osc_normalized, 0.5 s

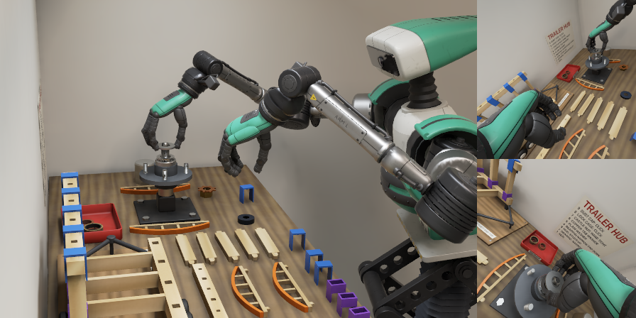R 665 -107 1042, 3 1 -100, 94 34 3, 39, tips 16 20 124, 21 73 125, 4 74 125, -12 68 122, -28 70 109. L 469 263 1115, -7 -25 -97, -97 25 0, 22, tips 15 -28 125, 21 -65 126, 4 -65 125, -13 -66 122, -27 -68 109. Base. Camera 497 1538 1541, -1 -95 -31, -100 0 2

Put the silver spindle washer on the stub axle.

[0.023, 0.009, -0.007, 0.000, 0.000, 0.000, 0.50, 0.000, 0.000, 0.000, 0.000, 0.000, 0.000, 0.000, 0.000, 0.000, 0.000, 0.000, 0.000, 0.000, 0.000, 0.000, 0.000, 0.000, 0.000, 0.000, 0.000, 0.000, 0.53, 0.000, 0.000, 0.000, 0.000, 0.000, 0.000, 0.000, 0.000, 0.000, 0.000, 0.000, 0.000, 0.000, 0.000, 0.000, 0.000, 0.000, 0.000]
